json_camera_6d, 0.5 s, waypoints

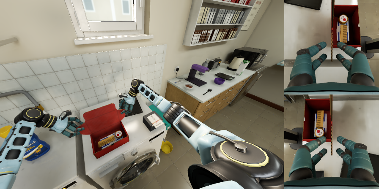R -135 117 679, -49 83 26, -52 -52 68, 25, tips 19 -21 131, 19 20 131, -19 21 131, -19 -20 131. L -374 202 566, 50 48 73, 51 52 -69, 25, tips 19 21 131, 19 -21 131, -19 -21 131, -19 21 131. Base. Camera 675, 0 -80 -61
{"right": {"position": [-0.135, 0.117, 0.679], "rotation": [-0.704, -0.199, -0.682, -0.517, -0.516, 0.683], "gripper": 0.025, "thumb": [0.019, -0.021, 0.131], "index": [0.019, 0.020, 0.131], "middle": [-0.019, 0.021, 0.131], "ring": [-0.019, -0.020, 0.131]}, "left": {"position": [-0.374, 0.202, 0.566], "rotation": [0.705, -0.709, -0.018, 0.506, 0.521, -0.687], "gripper": 0.025, "thumb": [0.019, 0.021, 0.131], "index": [0.019, -0.021, 0.131], "middle": [-0.019, -0.021, 0.131], "ring": [-0.019, 0.021, 0.131]}, "base": [0.000, 0.000, 0.000]}

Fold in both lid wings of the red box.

{"right": {"position": [-0.136, 0.119, 0.679], "rotation": [-0.703, -0.199, -0.683, -0.516, -0.517, 0.683], "gripper": 0.016, "thumb": [0.019, -0.015, 0.131], "index": [0.019, 0.015, 0.131], "middle": [-0.019, 0.014, 0.131], "ring": [-0.019, -0.015, 0.131]}, "left": {"position": [-0.373, 0.203, 0.567], "rotation": [0.705, -0.709, -0.017, 0.507, 0.521, -0.686], "gripper": 0.012, "thumb": [0.019, 0.013, 0.131], "index": [0.019, -0.013, 0.131], "middle": [-0.019, -0.013, 0.131], "ring": [-0.019, 0.013, 0.131]}, "base": [0.000, 0.000, 0.000]}
